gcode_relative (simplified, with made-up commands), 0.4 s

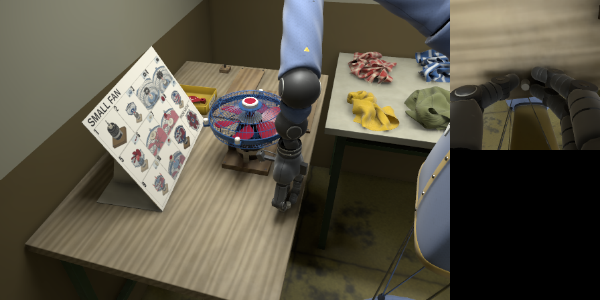R 492 57 12, 0 -1 -100, -7 -100 1, 17, tips 0 -20 176, 15 19 178, -15 19 178. Base. Camera 316 779 782, 35 -70 -62, -91 -41 -4

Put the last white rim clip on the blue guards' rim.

G91 G1 X0.0 Y0.0 Z0.0 A0.0 B0.0 C0.0 S9.6
M100 (thumb) 0.0 3.5 0.0
M100 (index) 0.0 -3.4 0.8
M100 (middle) 0.0 -3.3 0.9
